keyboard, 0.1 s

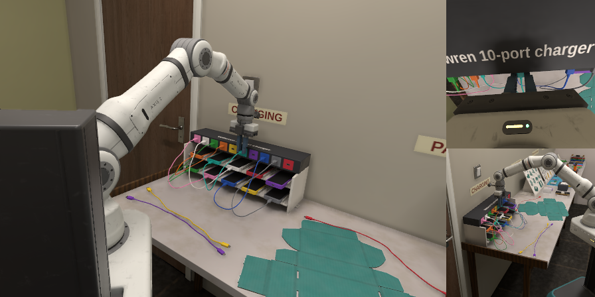R 101 347 1052, -2 100 0, 82 1 -58, 14. Base. Camera 537, 2 31 95, 100 -7 0

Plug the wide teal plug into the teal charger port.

> z15
